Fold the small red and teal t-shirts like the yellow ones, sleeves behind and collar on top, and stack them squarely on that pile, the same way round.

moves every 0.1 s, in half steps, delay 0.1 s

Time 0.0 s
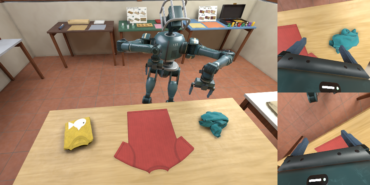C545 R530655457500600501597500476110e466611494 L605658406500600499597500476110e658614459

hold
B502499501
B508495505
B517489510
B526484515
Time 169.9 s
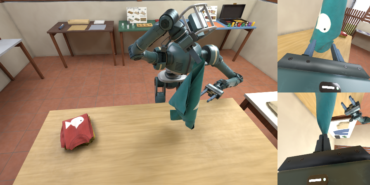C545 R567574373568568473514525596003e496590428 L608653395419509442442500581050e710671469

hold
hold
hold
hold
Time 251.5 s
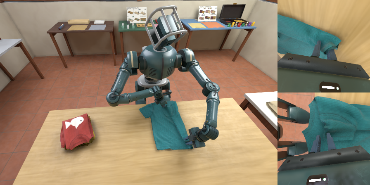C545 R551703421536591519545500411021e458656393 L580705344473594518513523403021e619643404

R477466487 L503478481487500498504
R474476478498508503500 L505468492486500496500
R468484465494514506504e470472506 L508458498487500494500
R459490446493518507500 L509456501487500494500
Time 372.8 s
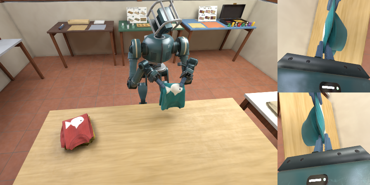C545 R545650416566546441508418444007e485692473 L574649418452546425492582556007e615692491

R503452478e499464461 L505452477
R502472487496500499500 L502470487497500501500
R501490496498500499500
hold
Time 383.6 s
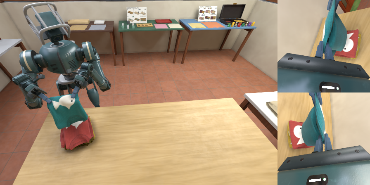C545 R374642370580544459521416450007e302686407 L401640380473544415479584550007e426684457

hold
hold
R513502480 L512504482500498500500
R525504459502498501500 L524506460
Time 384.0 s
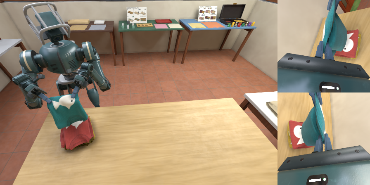C545 R375642369580544459521416450007e303685407 L402641378473544414479584550007e426684457

R529508452 L529508452503498499500
R528506454502498501500e515486491 L530508455e502486487
R528506454502498501500e518484490 L529506457502498501500
R529506452e517482489 L527506455
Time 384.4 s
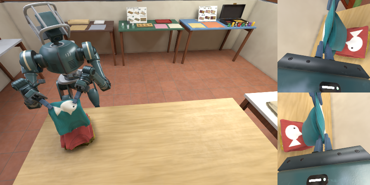C545 R381644358580546461522417449007e306682404 L408642368474546415478583551007e427681455

R528506454502498501500e515482488 L528506454502498501500
R528504454e516480487 L530506455
R528506454e515480488 L529506457
R528506454502500501500e515478488 L527506455500496500500
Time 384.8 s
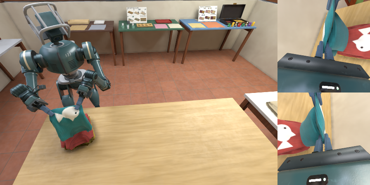C545 R387645348580547462523418448007e309677401 L415644358475547415478582552007e428677452

R528506454502498501500e518474488 L528506454502496501500
R526506457 L526506457
R515504474 L516504475
R504500493
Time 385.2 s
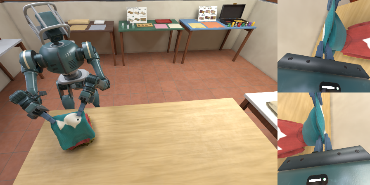C545 R392647339580547463524418448007e312672399 L420645349476547415476582552007e428673449

L502498501
hold
hold
hold
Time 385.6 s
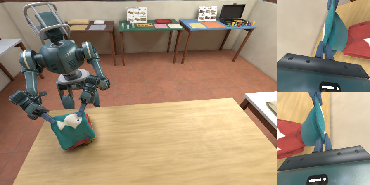C545 R393646339580547463524418448007e312672399 L420645349476547415476582552007e429673449

R500500500
hold
hold
hold
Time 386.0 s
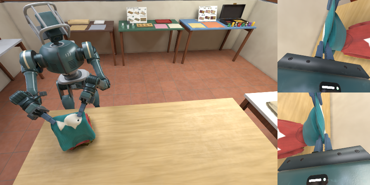C545 R393646339580547463524418448007e312672399 L420645349476547415476582552007e429673449

hold
hold
hold
hold
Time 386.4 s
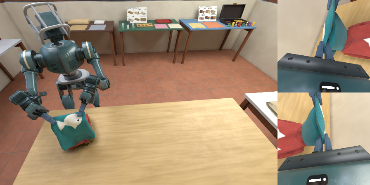C545 R393646339580547463524418448007e312672399 L420645349476547415476582552007e429673449

hold
hold
hold
hold
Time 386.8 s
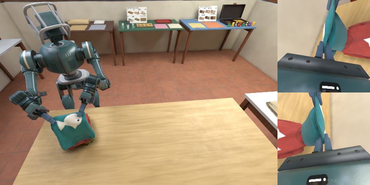C545 R393646339580547463524418448007e312672399 L420645349476547415476582552007e429673449

hold
hold
hold
hold
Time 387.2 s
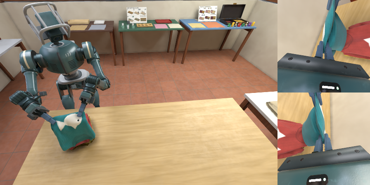C545 R393646339580547463524418448007e312672399 L420645349476547415476582552007e429673449

hold
hold
hold
hold
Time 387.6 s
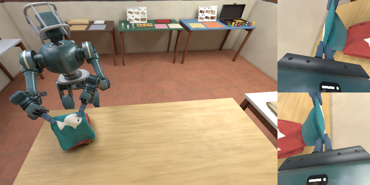C545 R393646339580547463524418448007e312672399 L420645349476547415476582552007e429673449

hold
hold
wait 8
R502512489 L500512488
R504524479 L503524478
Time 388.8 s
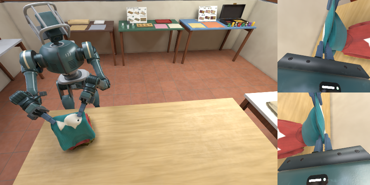C545 R393646339580547463524418448007e312672399 L420645349476547415476582552007e428673449

R504530479 L504528479
R502526487 L502526489
R498526496 L498526499
R496526502 L498528503
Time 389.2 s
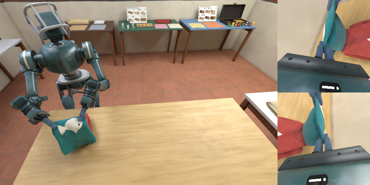C545 R393653335580547463524418448007e311674400 L420651345476547415476582552007e428674450

R495526508 L496526507
R494524513e495524516 L494524513e491524513
R492524516e495526518 L492524516
R490524519 L490524519
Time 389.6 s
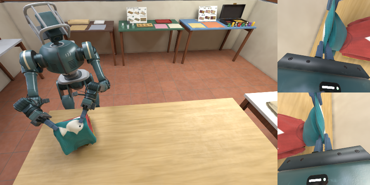C545 R392658337580547463524418448007e310679403 L419657347476547415476582552007e426679453

R487524523498500499500 L488524526497500501500
R486524529 L486524529
R484522535498500499500 L482522534498500499500
R481520540496500499500 L479520539497500498500
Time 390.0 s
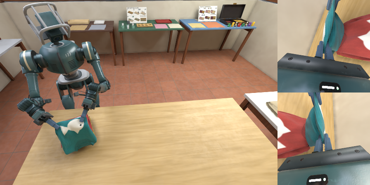C545 R390663342580546462523417449007e306684406 L417661352476546414476583551007e426684457

R479522543496500499500e477538535 L479520543497500498500e487538542
R479520543497498498500 L480520545496500499500
R489512528 L487512527
L496504509
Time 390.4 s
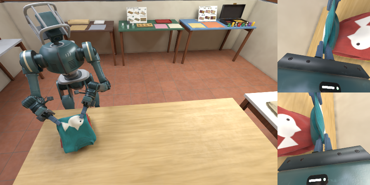C545 R385668352581544461522415452007e300692414 L412666363477543413477585548007e424693467

hold
R500500500
hold
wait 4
R494512513496500499500 L494512513497500498500
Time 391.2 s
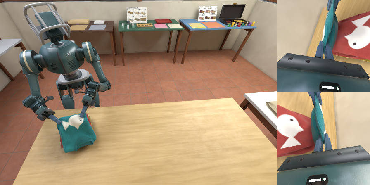C545 R385668353581544461522415451007e300692414 L412666363476543413478585548007e424693467

R488524526494500498500 L488524526495500497500
R485530531494500498500 L485530531494500498500
R486530529495500497500 L486528529494500498500
R488530526495500497500 L487528527492500497500
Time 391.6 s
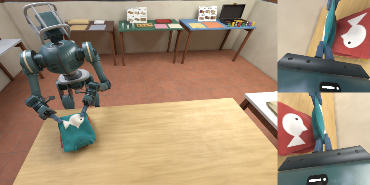C545 R383672357582541460521414455007e296696420 L410671367477541412479587546007e423697473

R489528524492500497500e481522543 L488528526492500497500e481522543
R489528524492500497500 L490528522495500497500
R488528521495500497500 L490526519495500497500
R491526518494500498500 L491528518494500498500
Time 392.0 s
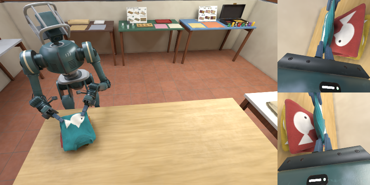C545 R380679363583537458519411459007e290702431 L407677373478537410482589541007e419702485

R492526516494500498500 L491526518494500498500
R492526516494500498500 L492526516494500498500
R493524514495500497500 L493524514492500497500
R494524513493500496500 L495524516492500497500
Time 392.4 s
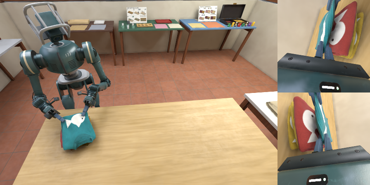C545 R378685367583533456517409463007e286705437 L405683377479533408483592536007e417705493

R494524513492500497500 L494524513495500497500
R495524511494500498500 L495524511495500497500
R495522508494500498500 L496522509494498498500
R497514505
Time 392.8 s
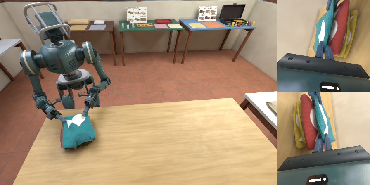C545 R377689369584530454515407467007e283706441 L404688379479530407485593533007e416706498

L499502502498500499500
L500500500
hold
hold
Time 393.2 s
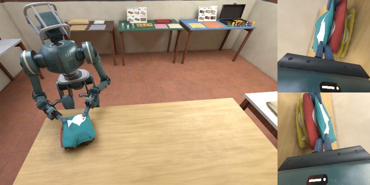C545 R376691370584529454515406469007e281706443 L404690380480528406486594531007e416706500

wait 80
R500498500 L500498500
R503484495502500501500 L502484494503500502500
R506468487506500502500 L506470487507500504500
R508462481509500504500 L508462481507500504500
R509462479509500504500e534490460 L509460479508500503500e507490449
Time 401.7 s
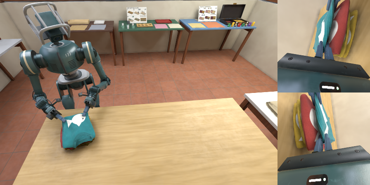C545 R377687368584531455515407466007e285705438 L404685378479531407484593534007e417705494

R510460478507500504500e534488460 L511460476509500504500e507488445
R510460478507500504500 L512460474509500504500
R510458473509500504500 L513460473508500503500
R513458470509500504500 L513460470507500504500
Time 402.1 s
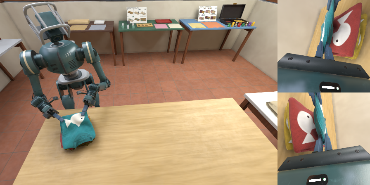C545 R379678363583536457519410460007e292701428 L407676373479536409482590540007e420701482

R515458467509500504500 L515458467508500505500
R516458465509500504500 L515458462509500504500
R515458462508500503500 L516458461508500503500
R514458461505500503500e534464455 L516458461507502504500e510462442
